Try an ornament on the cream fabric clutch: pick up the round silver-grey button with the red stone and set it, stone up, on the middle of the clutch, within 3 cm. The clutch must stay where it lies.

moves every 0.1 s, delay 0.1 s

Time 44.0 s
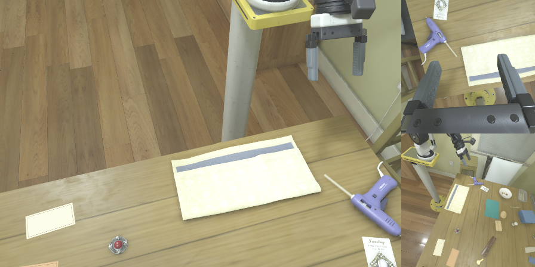C552 R557602362510581442401500483068

hold
R494503498499502500500
R486508494499504501500
R477514490498506502500
R470518486497508502500
R463521484497510503500
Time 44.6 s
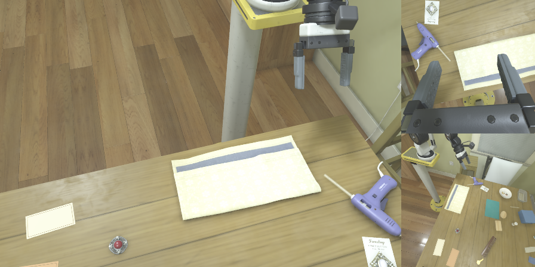C552 R550606359504580440401498490068

R459523482497511503500
R456526482496511503500
R454527481496511503500
R452528481496512503500
R451528481495512503500
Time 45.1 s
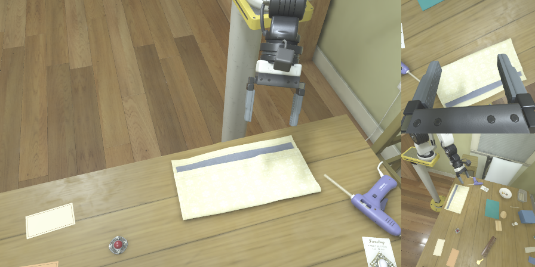C552 R528619349489576436401493510068

R451529481495512502500
R452528481495511502500
R453528481495511502500
R453529482495511502500
R453530482495512502500
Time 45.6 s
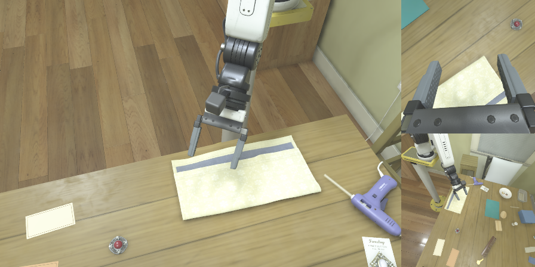C552 R503634339472569433405492530068

R453530482495511501500
R454531483495511501500
R454531483495511502500
R456532484495510502500
R458533485495510501500
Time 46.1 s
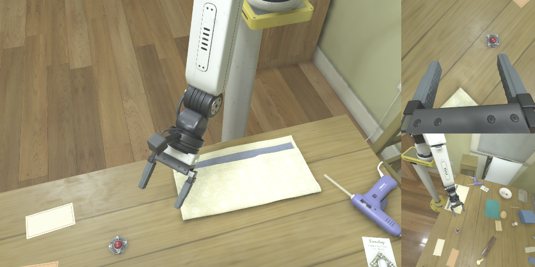C552 R478650330457562435413493549068

R462532486495510501500
R466530487495509501500
R471526490496507501500
R477521492497506501500
R485514495498504500500
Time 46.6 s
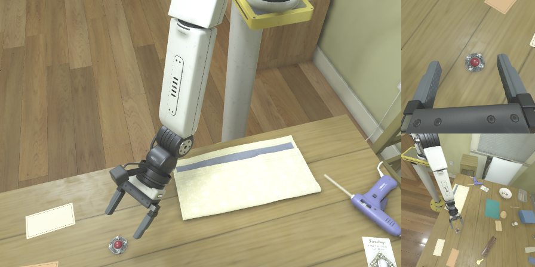C552 R460666324447557437422496563068

R494506498499502500500
R499501499
hold
hold
R497510497
R495520494499500500500
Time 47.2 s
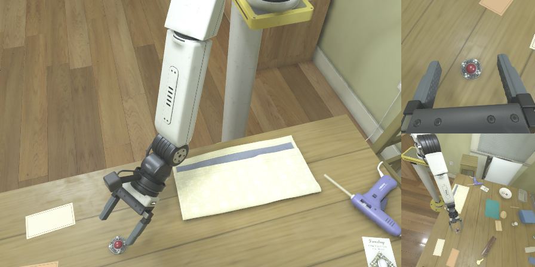C552 R457668322445556438424497565068

R495524495
R496522496
R498520497
R499516499
R500511500
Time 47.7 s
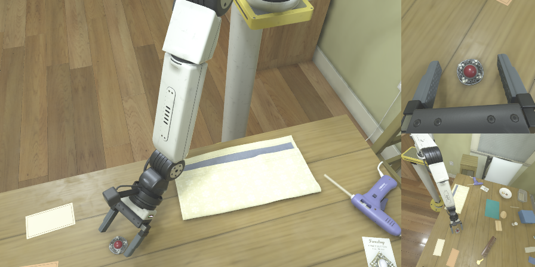C552 R455679320445555438424497565068

R500507500
R500504500
hold
R500500500
R500500500500500500460
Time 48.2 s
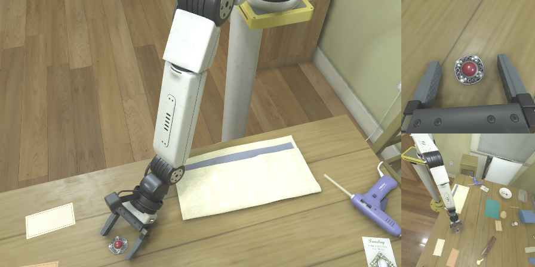C552 R455683320445555437424497565068

R500500500500500500460
R500500500500500500460
R500500500500500500460
R500500500500500500490
R500500500500500500490
R500499500500500500490
R500493500
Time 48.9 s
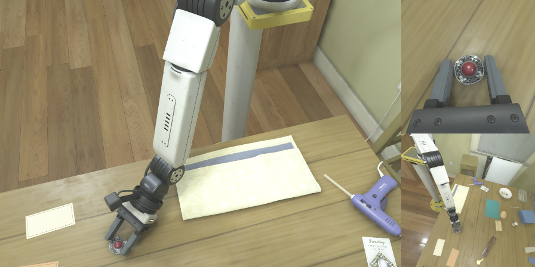C552 R455683320445555437424497565038

R501485500
R503477501
R504475502
R503483502
R501494501
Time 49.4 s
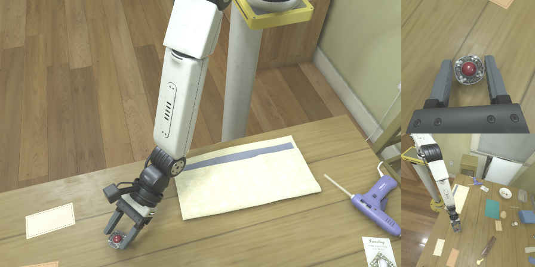C552 R456674321445555437424497565038

hold
hold
R514496508502495501500
R528493517504490503500
R540491523504486504500
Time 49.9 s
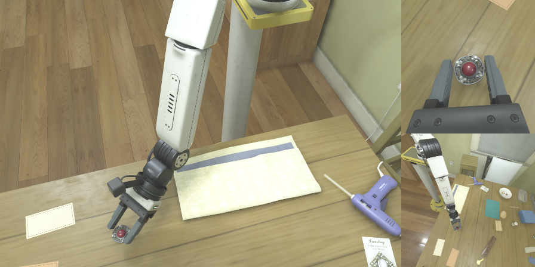C552 R462671324448556435420494559038

R545493526504483504500
R549495527503481503500
R550497528502481502500
R551499528502481500500
R551501529501481499500
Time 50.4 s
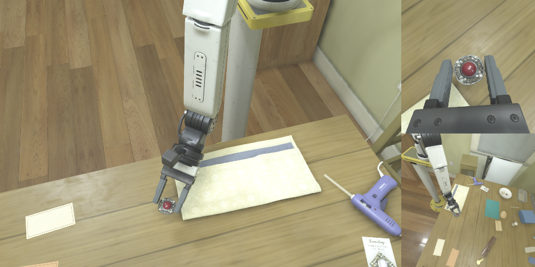C552 R485669337465557425407487534038

R551502529500483497500
R551505529500484496500
R550507529500486495500
R547510528500488494500
R541512524500491495500
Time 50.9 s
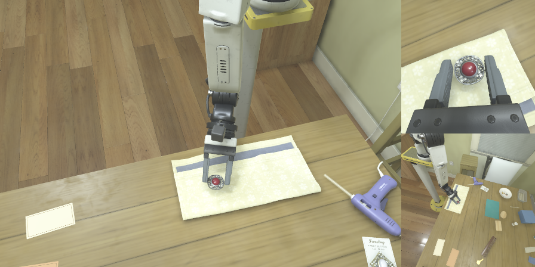C552 R511671353492559419400493506038

R535515521501494496500
R526517516
R517518511500498499500
R509515505
R504511502500500499500
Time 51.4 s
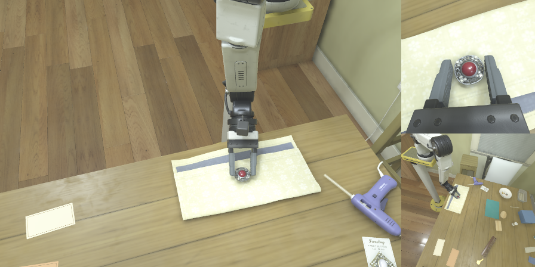C552 R525679362501559419400498497038

R501506501
hold
R500500500
hold
R500500500500500500530
R500500500
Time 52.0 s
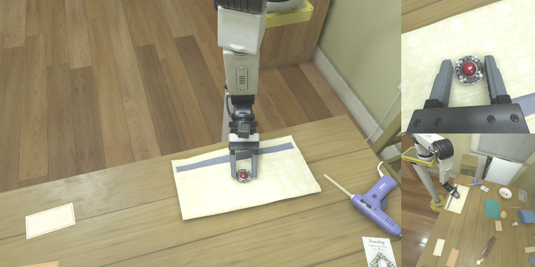C552 R526681362501559419400499498038

hold
hold
R500498500
R500490501500500501500
R500481502
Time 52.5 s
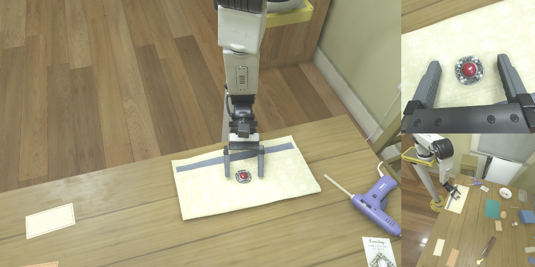C552 R526681362501559419400499498068

R500471505
R500465508
R500466510
R500473510
R500485507
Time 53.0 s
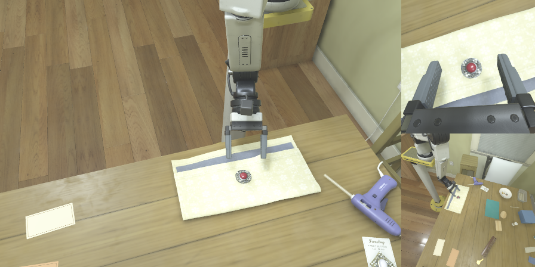C552 R526665366501559420400498498068

hold
hold
R500500499500500499500
hold
hold
hold
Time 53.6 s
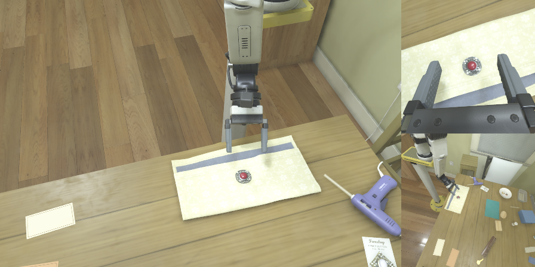C552 R526663367501559420400499498068

hold
hold
hold
hold
hold
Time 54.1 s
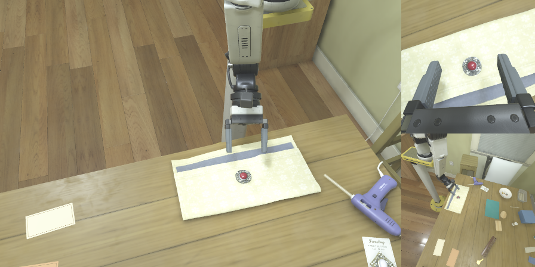C552 R526663367501559420400499498068

hold
hold
hold
hold
hold
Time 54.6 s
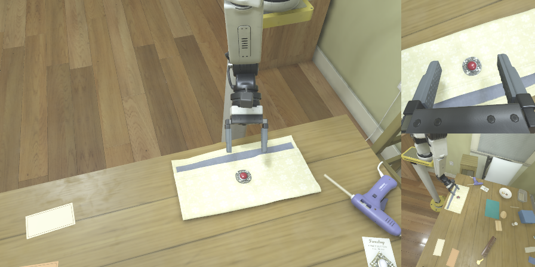C552 R526663367501559420400499498068

done
